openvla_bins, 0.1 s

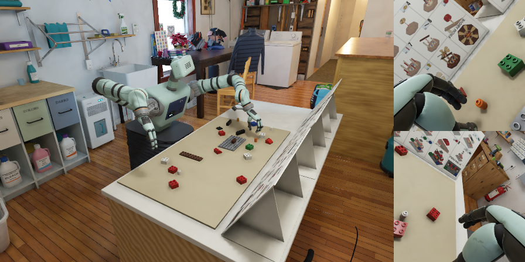R -198 48 1085, 2 91 42, 43 37 -82, 81, tips 13 -10 103, 20 89 104, 6 90 105. L 322 -8 1415, 2 91 42, -75 -26 61, 30, tips 13 -18 104, 20 -61 105, 6 -61 105. Base. Camera 1459, -2 -91 -41

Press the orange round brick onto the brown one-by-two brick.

128 128 128 128 128 128 255 128 128 128 128 128 128 128 128 128 128 127 128 128 128 128 95 128 128 128 128 128 128 128 128 128 128 128 128
